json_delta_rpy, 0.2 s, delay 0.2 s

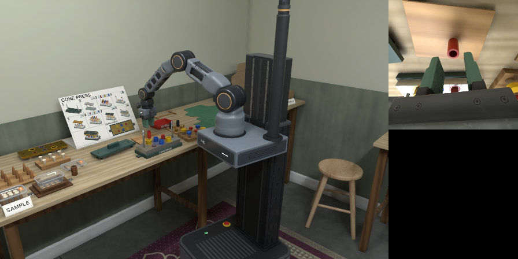R 254 -512 92, 0 0 -100, -94 -35 0, 35. Base. Camera 973 1133 733, -50 -79 -35, -85 53 -1

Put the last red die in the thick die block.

{"arm": {"position": {"x": 0.5, "y": 0.5, "z": -11.9}, "grip": 0.33}}
